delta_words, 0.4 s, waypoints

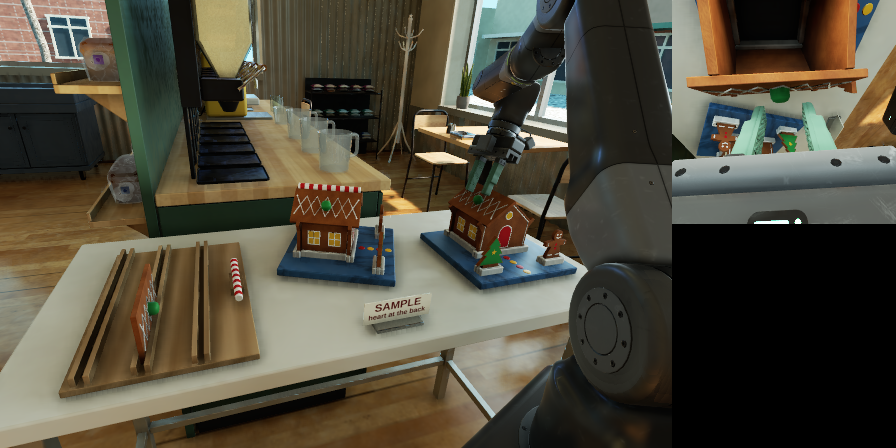R 342 262 820, -33 90 -29, 44 -13 -89, 38. Base. Camera 429, 1 41 91, 100 -4 0

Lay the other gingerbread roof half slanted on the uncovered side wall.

R left 56 up 21 near 32 tipaway 2 cw 1 tipleft 1 B500500500
